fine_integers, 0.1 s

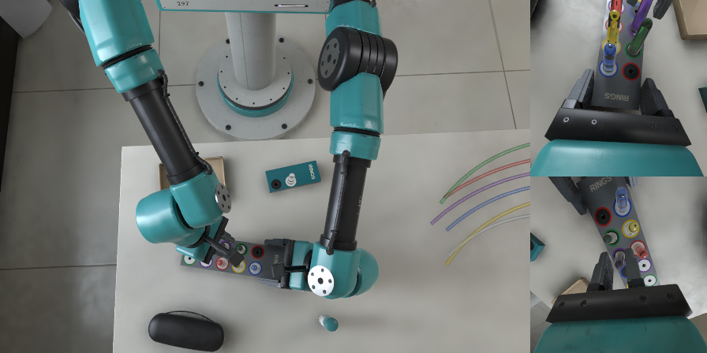R 788 -17 64, 17 40 -90, 93 -36 2, 22. L 819 86 23, -9 -79 -61, -99 12 -1, 70. Camera 853 83 913, -24 -2 -97, -3 100 -1
78769,-1722,6436,-23477,-16213,-5548,2208,81875,8614,2327,15529,-17562,7774,6987

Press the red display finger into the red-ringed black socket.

79688,-1798,8934,-23408,-16120,-5492,2208,81834,8507,1512,15556,-17585,7787,5500
